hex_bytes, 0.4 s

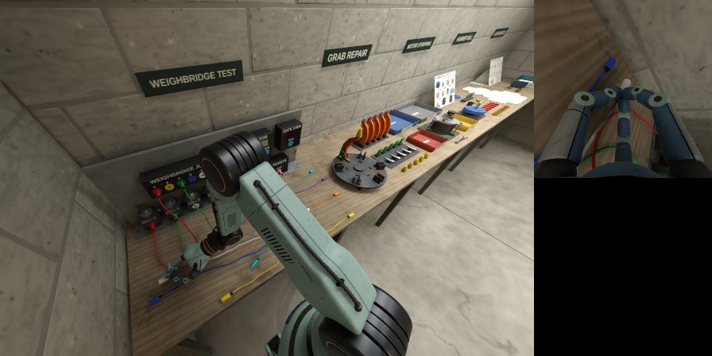R -329 662 213, -80 43 -42, -59 -45 67, 3, tips 0 -10 146, 6 3 145, -9 7 147. Base. Camera 1567, 0 69 72, 100 0 0

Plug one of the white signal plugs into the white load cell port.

80C7FE7EE800800800FFF800800800800800800800800800800800800
